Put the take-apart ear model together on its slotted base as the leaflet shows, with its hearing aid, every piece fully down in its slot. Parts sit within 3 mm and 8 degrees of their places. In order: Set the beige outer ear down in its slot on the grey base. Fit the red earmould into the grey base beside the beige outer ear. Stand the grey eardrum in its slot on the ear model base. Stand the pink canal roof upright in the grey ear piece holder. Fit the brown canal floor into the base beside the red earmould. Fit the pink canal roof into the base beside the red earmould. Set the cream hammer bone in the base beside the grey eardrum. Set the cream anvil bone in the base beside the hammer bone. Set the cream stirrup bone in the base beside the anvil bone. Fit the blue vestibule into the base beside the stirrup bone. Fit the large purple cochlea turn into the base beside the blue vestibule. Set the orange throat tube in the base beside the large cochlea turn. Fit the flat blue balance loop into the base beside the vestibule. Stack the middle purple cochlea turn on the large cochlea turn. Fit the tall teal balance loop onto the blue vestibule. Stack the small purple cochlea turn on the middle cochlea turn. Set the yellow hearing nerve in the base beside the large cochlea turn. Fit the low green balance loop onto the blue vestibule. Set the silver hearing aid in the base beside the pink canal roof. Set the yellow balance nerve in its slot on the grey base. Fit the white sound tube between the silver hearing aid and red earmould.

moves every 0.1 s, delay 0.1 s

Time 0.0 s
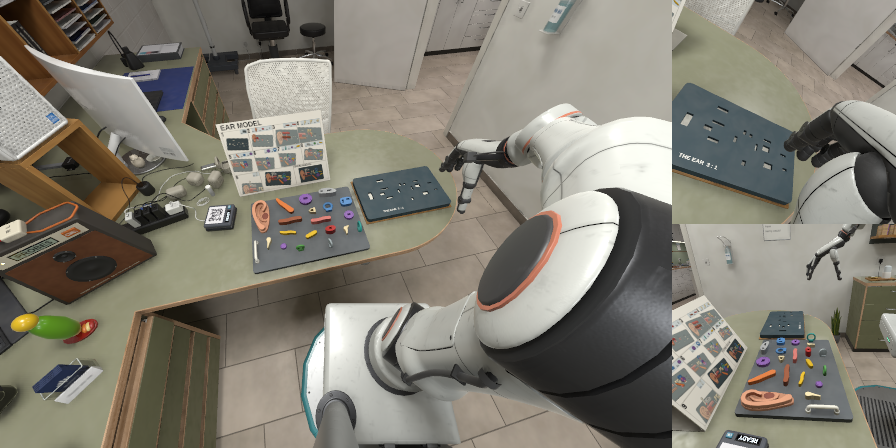C556 R588622368500600500501500600136t521485675i530648677m506649678r482650673l460647646e533528256

hold
R500501500
R500506500e500506500
R500512499e500513500
R500518499e500519500
R500522500e500520500
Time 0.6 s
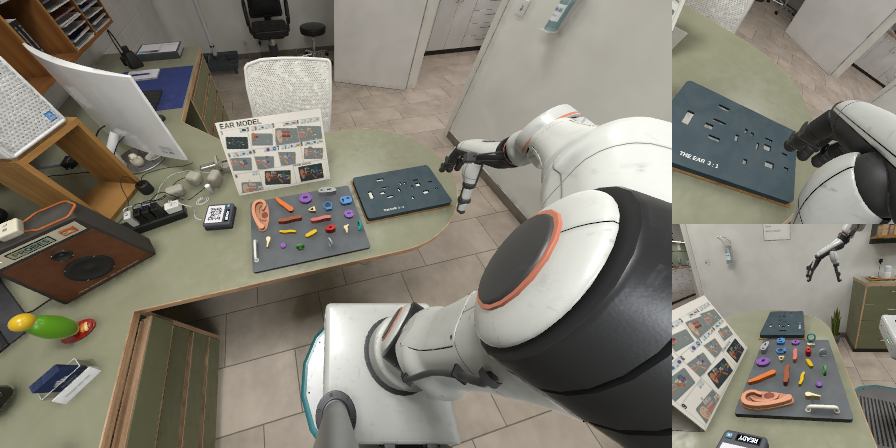C557 R590627369500600500500500600136t521485675i530648677m506649678r482650673l460647646e536534257

R500525500e501521501
R500524499e500521501
R500521499e500521500
R500520500e500521500
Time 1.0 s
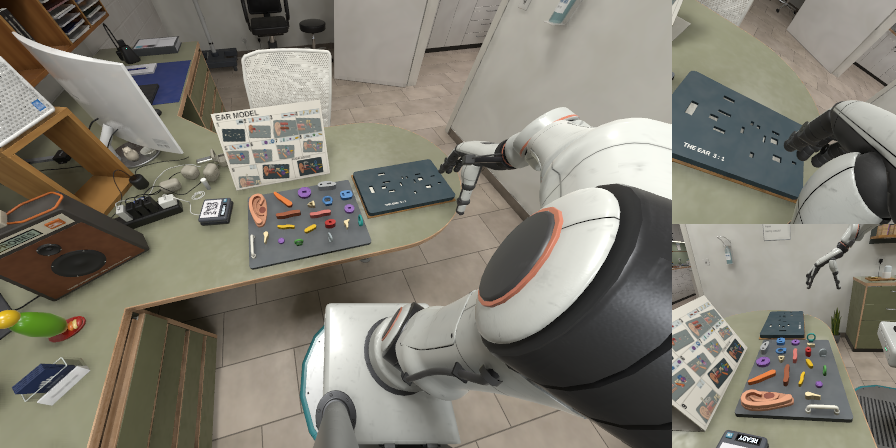C556 R589622369500600500501500600136t521485675i530648677m506649678r482650673l460647646e534526258

R500520500e500521500
R500520500e500520500
R500519500e500520499
R500520500e500521500
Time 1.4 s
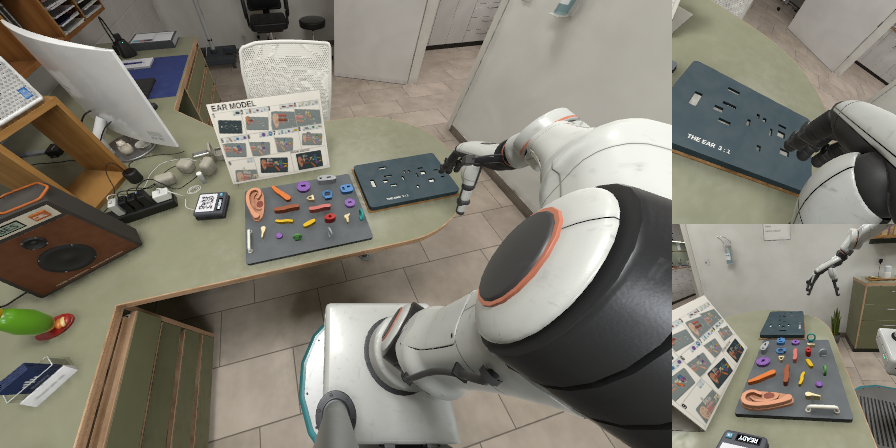C555 R587627369500600500500500600136t521485675i530648677m506649678r482650673l460647646e534532257

R500519499e499521499
R500521499e500521500
R500520500e500521500
R500521500e500521500
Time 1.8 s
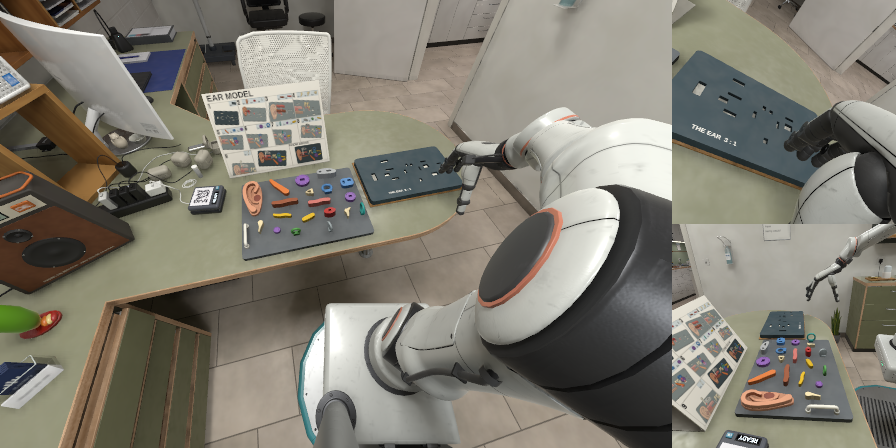C556 R588627367500600500501500600136t521485675i530648677m506649678r482650673l460647646e533531256

R500519500e500521499
R500520499e499521499
R500516500e499521499
R500512500e499519498
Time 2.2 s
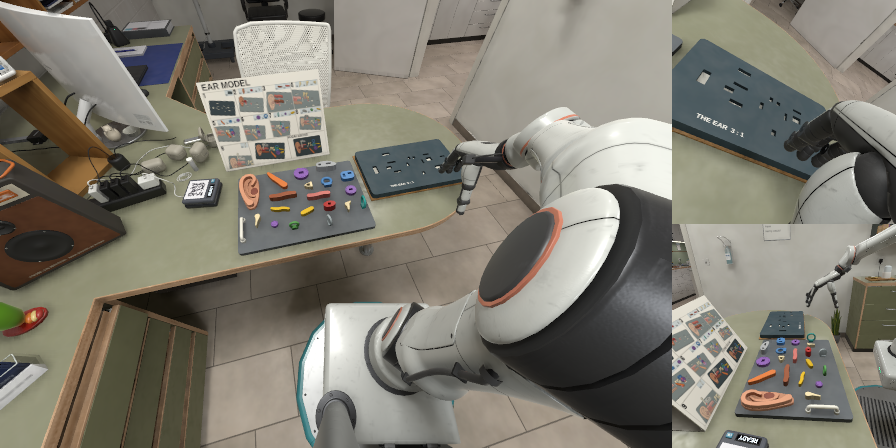C556 R590628370500600500501500600136t521485675i530648677m506649678r482650673l460647646e535532258

R500505500
hold
hold
hold
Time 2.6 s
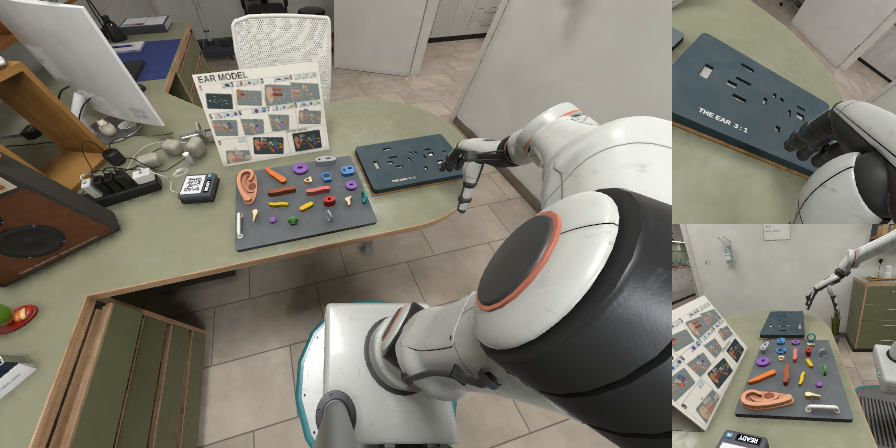C556 R589624366500600500501500600136t521485675i530648677m506649678r482650673l460647646e534529254

hold
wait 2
Ri501500500m501500500r500482502l500495503
Ri503500500m502500500r500445491l503462510
Ri503500500m503500500r502414454l509421491
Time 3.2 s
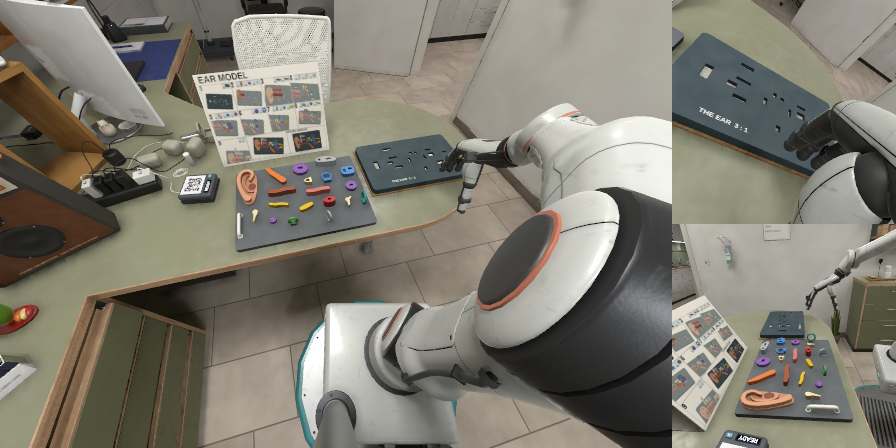C556 R589624366500600500501500600136t521485675i531648677m507649678r482625674l461635651e534529254

Rr504430429l510416449
Rr502469438l505451434
Ri501500500r501494471l501490454
Rr501499493l501501484
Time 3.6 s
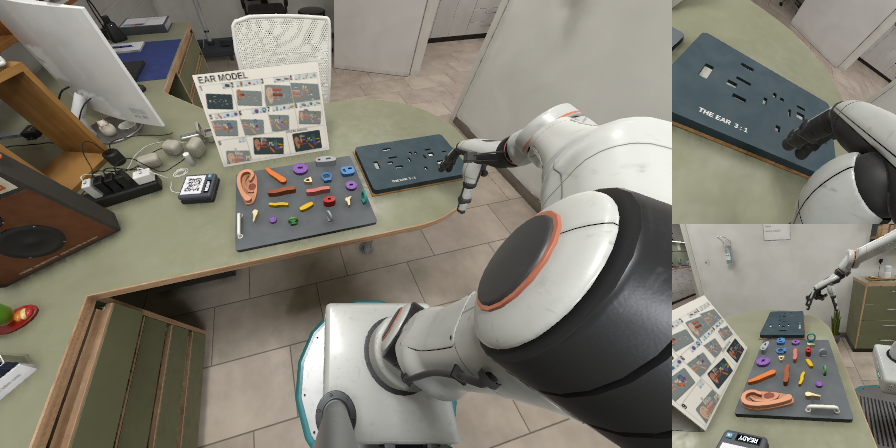C556 R589624366500600500501500600136t521484675i533648677m509649678r485557600l469554592e534529254

Rt500501500i500497501m500499500r501500494l501501493
R499500500t500506502i500491501m500493500
R497500500500499500500t500511501i500486501m500488500
R489500501500497500500t500515501i500488500m500488500
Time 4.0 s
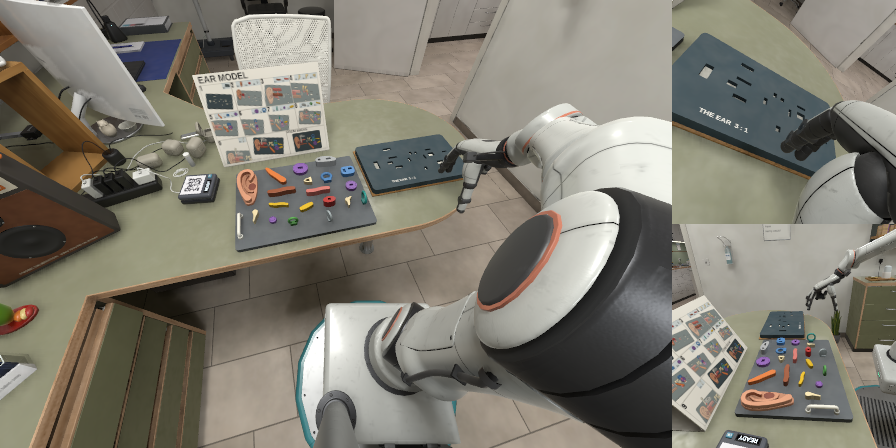C556 R588624366500600500500500600123t521493677i534636678m509640678r486557594l470555585e534529254

R479500503500493500500t500512500i500490500m500488500
R466500506500489500500t500510500i500489500m500488500
R455500508500487500500t500512500i500489500m500488500
R448499509500484500500t500512500i500490500m500488500
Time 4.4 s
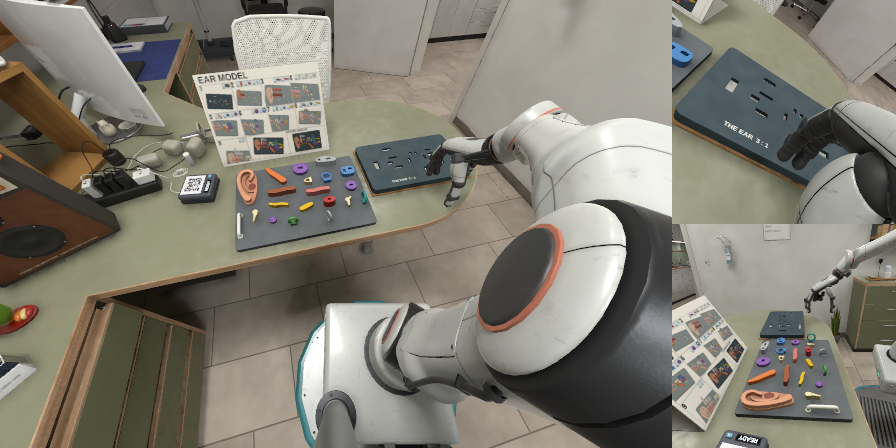C556 R574624369501600500486500599098t521506677i533624678m509627678r486557594l470555585e533530252

R446499509500483501500t500511500i500489500m500488500
R445499510501483501500t500510500i500489500m500488500
R445499510501483502500t500509500i500496500m500495500
R444499509500483502500t500502500i500497500m500495500
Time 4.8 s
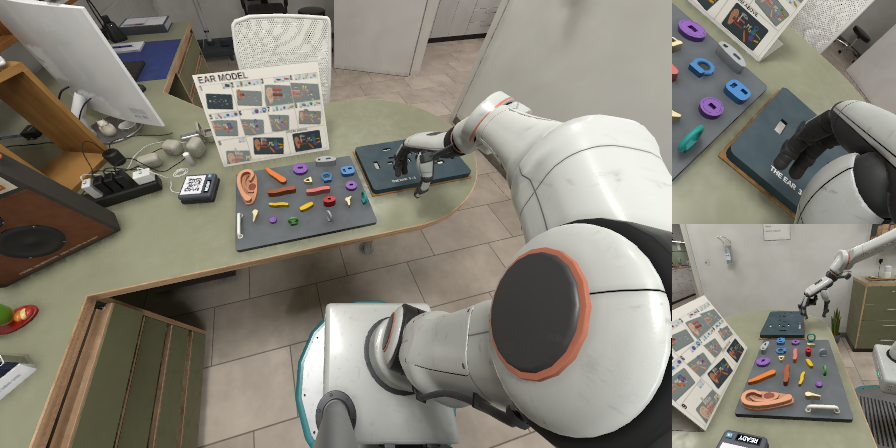C556 R548624374501600500458501591070t521521677i533612678m509613678r486557594l470555585e535530251

R445499510500483502500t500502500
R446500510501483502500i500497500m500498500r500500499
R445500510501483502500t500499500i500499500
R445499509500483502500t500502500i500498500m500499500
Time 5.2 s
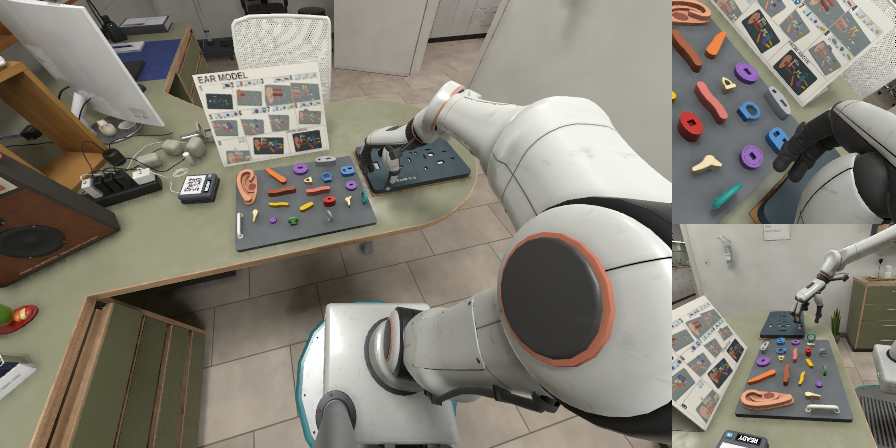C556 R527624378502600500439501579068t521521677i533610678m509611678r486557594l470555585e538529257

R445498510500483502500i500500499
R444499510501483502500
R444500510501483502500i500501500
R445499510501483502500m500501500
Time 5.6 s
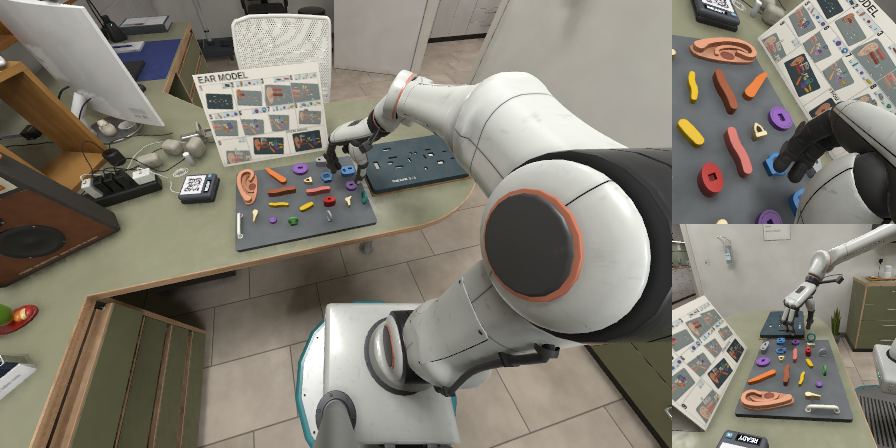C556 R500624383502600500418502558066t522523677i533610678m509610678r486557594l470555585e538529267

R445499510500483502500
R446499510500484502500
R445499510500483502500
R444499510501483502500
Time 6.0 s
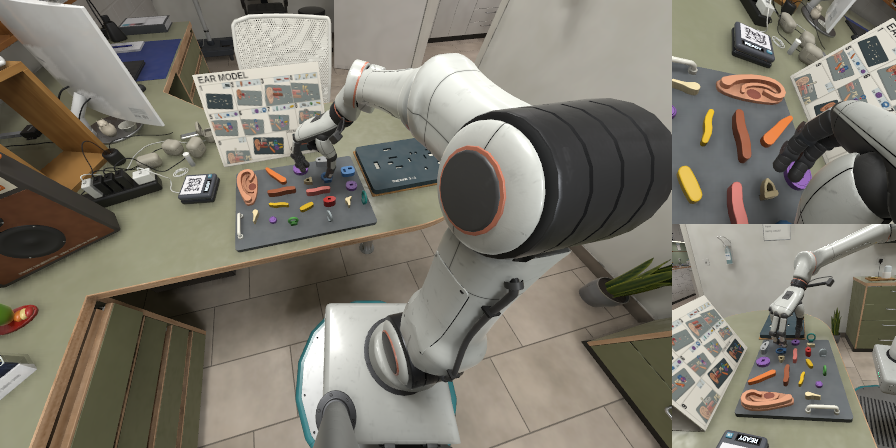C556 R476624387502600499406502535066t522523677i533610678m509611678r486557594l470555585e534532282

R444499510501483502500
R445499510500484502500
R445499510500483502500
R446499510500483502500
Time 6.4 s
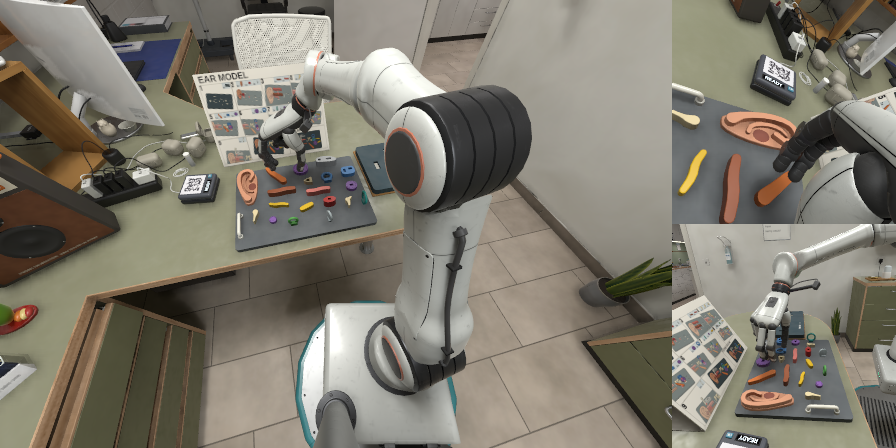C556 R455624391502600500401502513066t521523677i533610678m509611678r486557594l470555585e524538297

R446500510501484502500
R446504510500484502500
R448510509500484502500
R456516508500486502500
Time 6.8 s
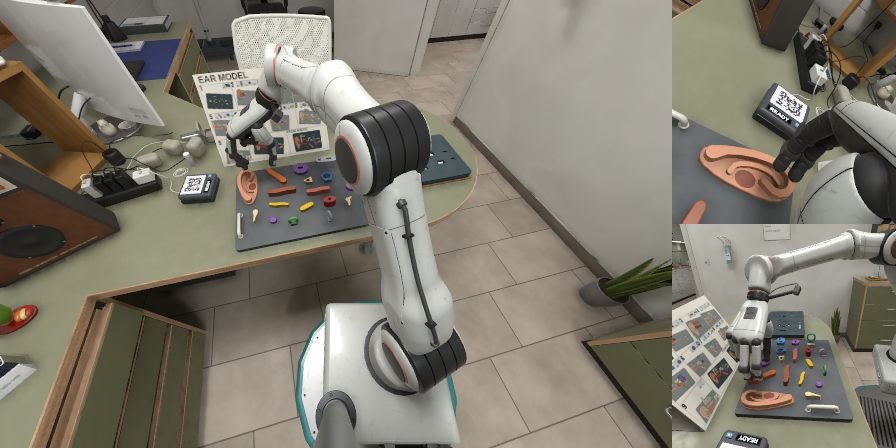C556 R429622393501600500401501486066t521523677i533610678m509611678r486557594l470555585e511547310

R466520507501490502500
R479518505501494502500
R491513502
R498506500
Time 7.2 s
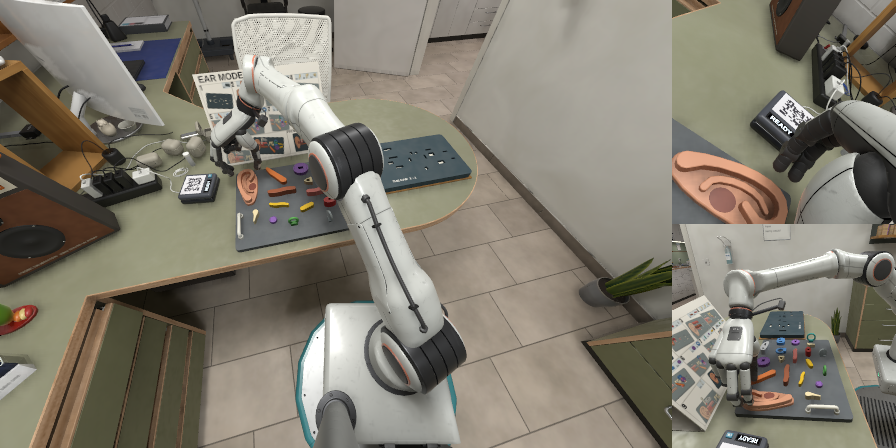C556 R422629395501600500402501478066t521523677i533610678m509611678r486557594l470555585e504558317

R500501500500500501500
R501499500
hold
hold
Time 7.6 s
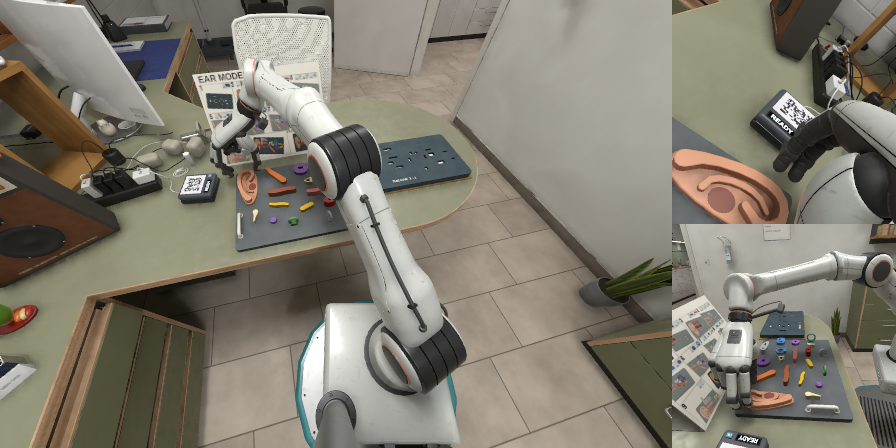C556 R421630395500600500402500478066t521523677i533610678m509611678r486557594l470555585e504558317

hold
hold
R502498499
hold
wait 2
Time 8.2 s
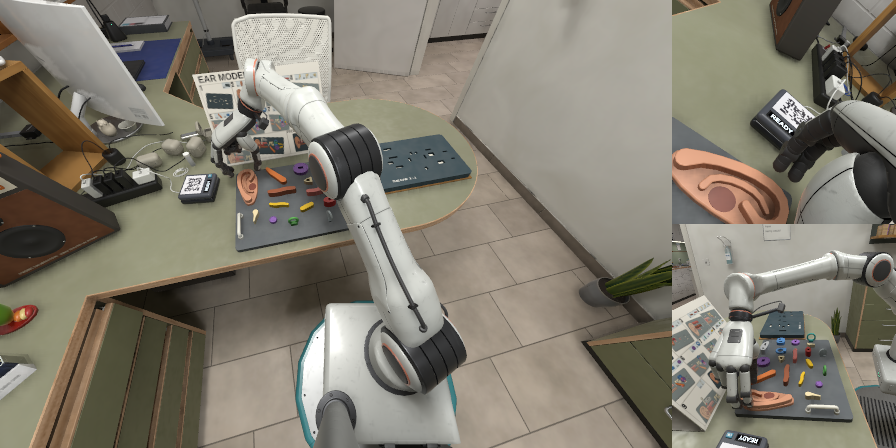C556 R422630395500600500402500478066t521523677i533610678m509611678r486557594l470555585e504558317

hold
R501501498
R501506498
R500511498500499501500
R500512499
R501509499t500503500i500497500m500497500
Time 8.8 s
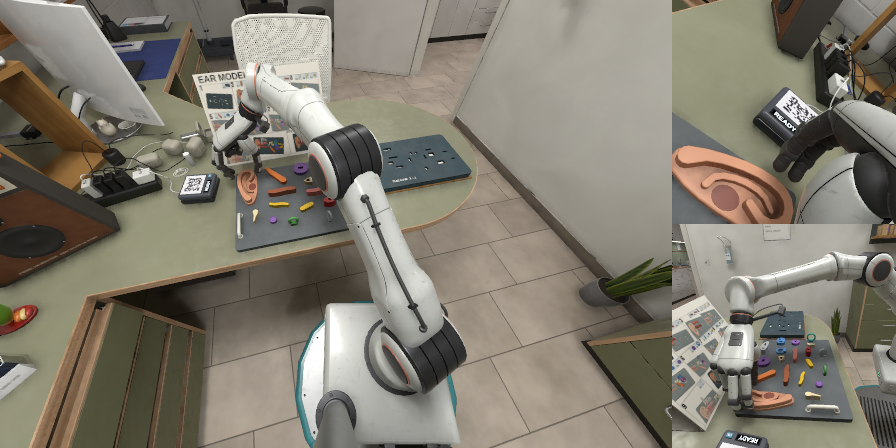C556 R421634394499600500403499477066t521523677i533610678m509611678r486557594l470555585e504558318

R501505499t500505500i500495500m500495500
R501502499t500505500i500495500m500495500
Rt500505500i500495500m500495500
Rt500504500i500501500m500495500
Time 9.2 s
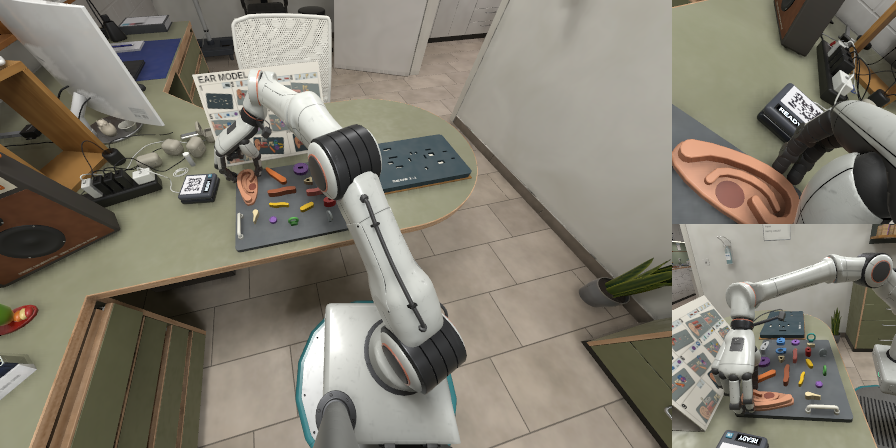C556 R421636394499600500403499477058t522527677i533606678m508606678r486557594l470555585e504558318

Rt500499500i500501500m500495500
Rm500495500
Rt500506499i500496499m500498499
Rt501520497i499490499m500494498r500500497l500501497
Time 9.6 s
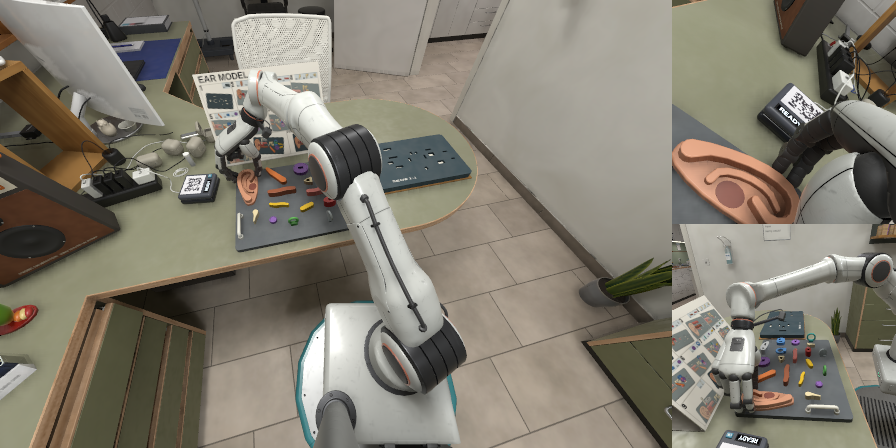C556 R421636394499600500403499477056t522526677i533606678m508601678r486557594l470555585e504558318

Rt502531493i499486497m500490496r500500496l501501496
Rt502532492i499485497m500487495r500500496
R501498499i499484497m500485495r500500496l501501496
R501494499r500500496
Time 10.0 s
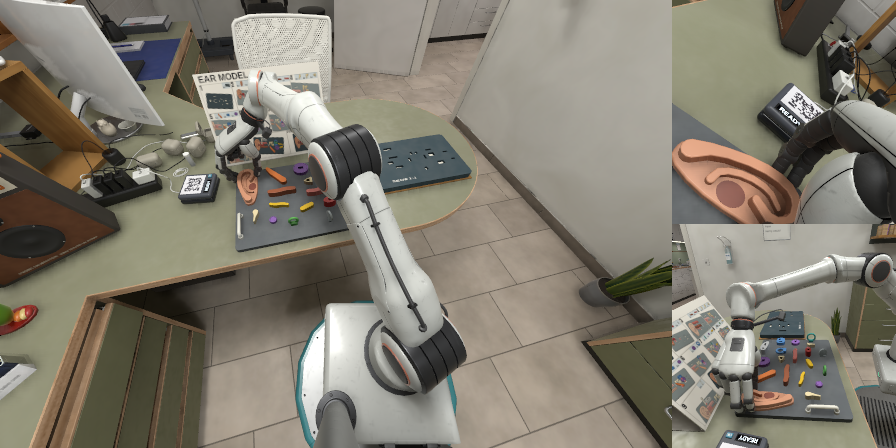C556 R421636394499600500403499477052t521530677i534605678m509601678r486557589l470556580e504558318

R501489499r500500496l501501497
R501483500i498484497r499501496l500501497
R501479500
R506479500t503530493r499501496l500501497
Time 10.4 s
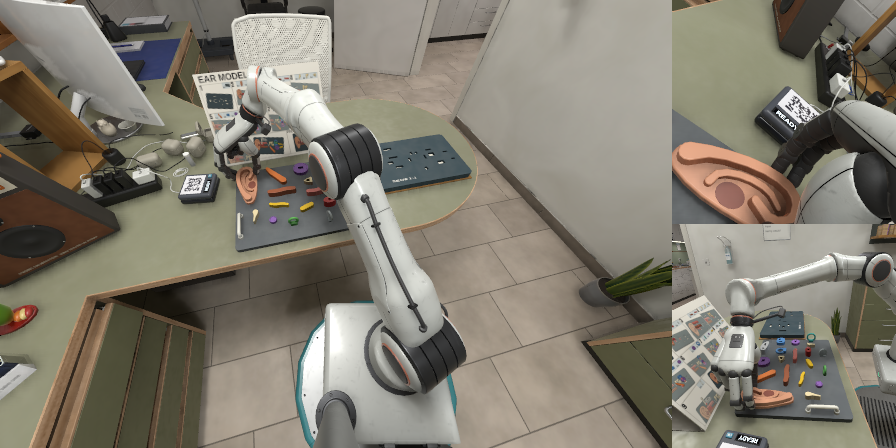C556 R422630395499600500403499477052t521530677i534605678m509601677r486558584l470558576e504558317

R514483502
R527490505r500501497l500501497
R538496508
R548498510499500500500r500502498
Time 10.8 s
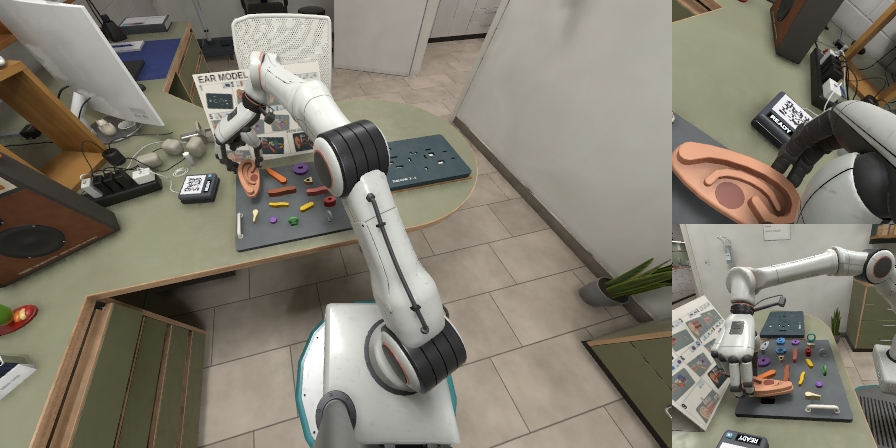C556 R430626396499600500403499477052t521530677i534605678m509601677r486558581l469559573e509554316

R554499512498500499500
R557499513
R556499512t504531492r499502499
R556498512
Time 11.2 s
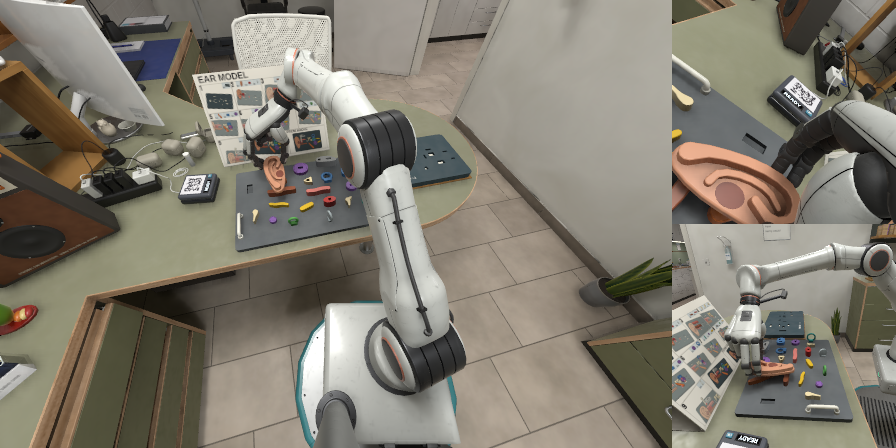C556 R452626401499600499403499477052t521530677i534605678m509601677r486560580l469559572e519550317

R556498513
R556499513
R557499512499500498500
R556499512
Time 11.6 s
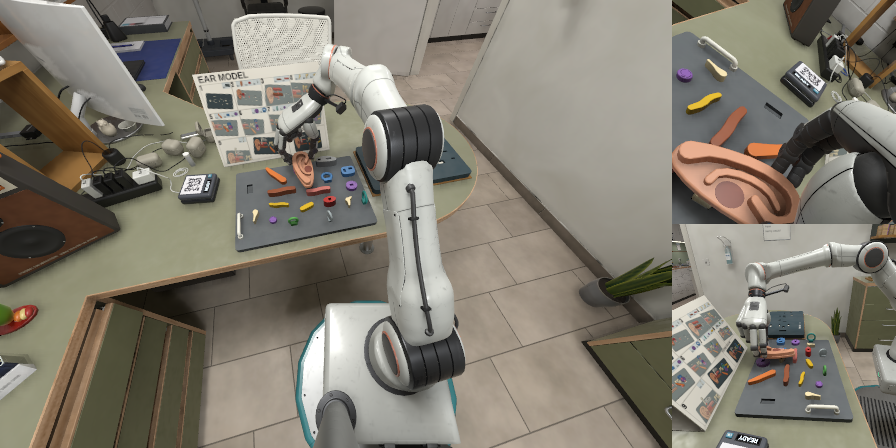C556 R476631410499600500403499477052t522530677i534605678m509601677r485561579l469559572e528555322

R556499513498500498500
R556499513
R557500513
R556500512
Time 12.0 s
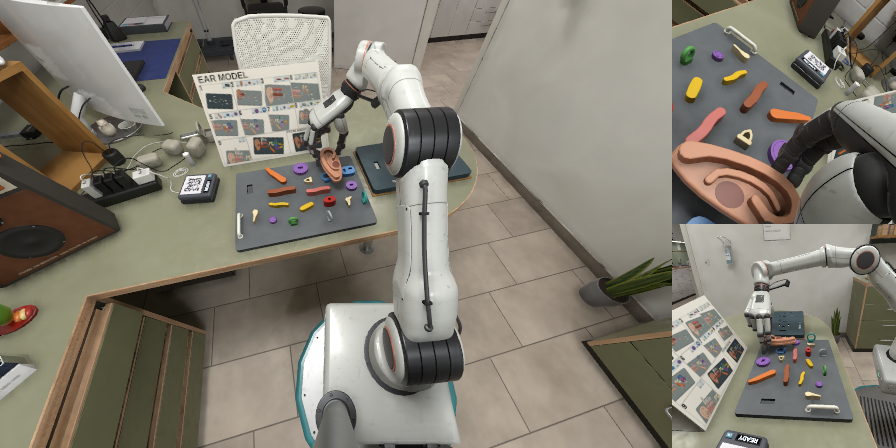C556 R503631416500600498403499477052t522530677i534605678m509601677r485561579l469559572e537559326

R555499513
R554499513499499498500
R552500512
R542500509
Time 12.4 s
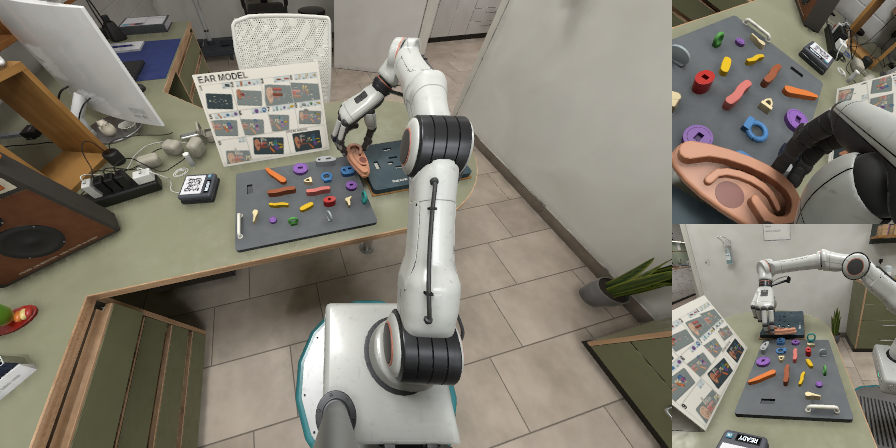C556 R523631421500600498403500476052t522530677i534605678m509601677r485561579l469559572e546567332

R532501506499500499500
R517503503
R507505501
R502503500
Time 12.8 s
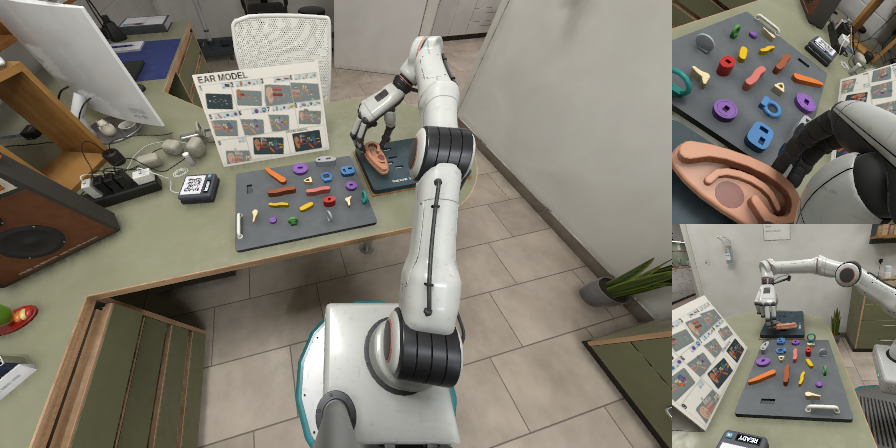C556 R535632423500600497403500476052t522530677i534605678m509601677r485561579l469559572e550573336

hold
R500499499
hold
hold
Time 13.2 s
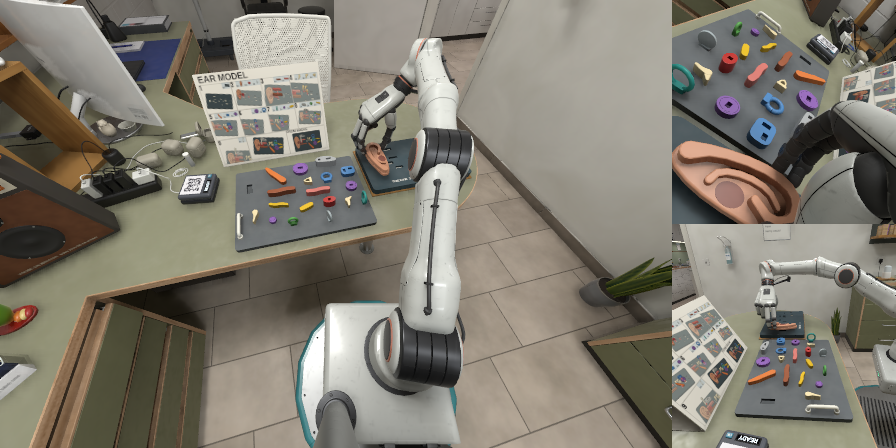C556 R535633423501600497403500476052t522530677i534605678m509601677r485561579l469559572e550573336

hold
R499499498
hold
hold
hold
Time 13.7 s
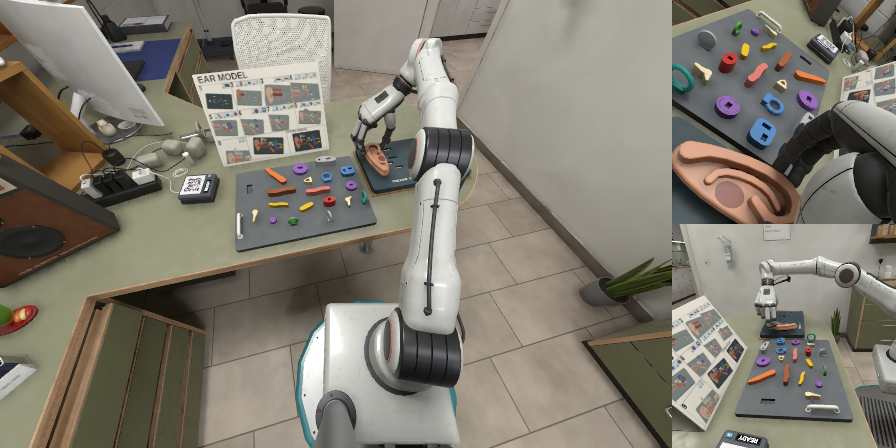C556 R535633423501600497403501476052t522530677i534605678m509601677r485561579l469559572e549572336

R500500499499500500500t502531492
R500502499498500500500
R500504499497500500500
R500504499
